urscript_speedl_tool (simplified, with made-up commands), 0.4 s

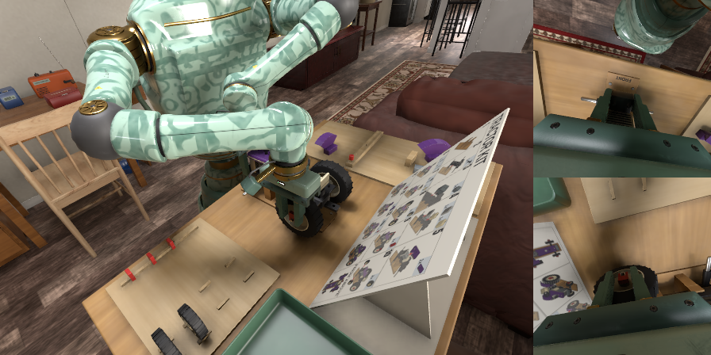R 13 415 394, 0 100 0, -76 0 65, 29. L -82 426 598, 0 100 -1, 65 0 76, 36. Base. Camera 498, -6 61 79, 100 9 0

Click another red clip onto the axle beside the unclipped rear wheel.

right: speedl(in_tool([0.014, 0.010, -0.057, 0.00, 0.00, 0.00]), a=5)
right: rq_move(188)
left: speedl(in_tool([0.000, 0.000, 0.000, 0.00, 0.00, 0.00]), a=5)
left: rq_move(196)
set_base([0.000, 0.000, 0.000])
